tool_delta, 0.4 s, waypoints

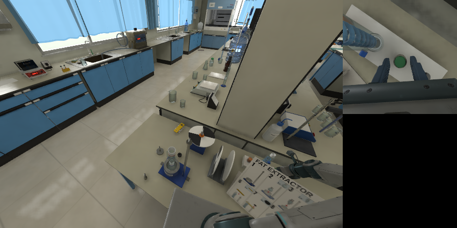R 678 769 303, -5 94 35, 99 0 15, 41. Base. Camera 843, 0 67 74, 100 0 0

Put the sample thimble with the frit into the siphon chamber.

R499499502500500500483 B500500500
